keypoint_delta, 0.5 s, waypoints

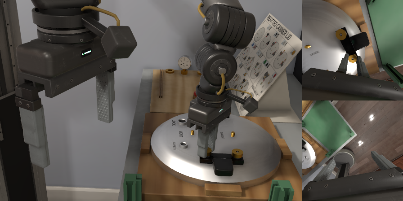R -89 232 394, 0 100 0, -50 0 -86, 110. L 135 461 716, 0 100 0, -63 0 -78, 25. Base. Camera 567, 1 43 90, 100 -2 0

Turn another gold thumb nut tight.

R500500500 L500500501494500535508501463 B500500500
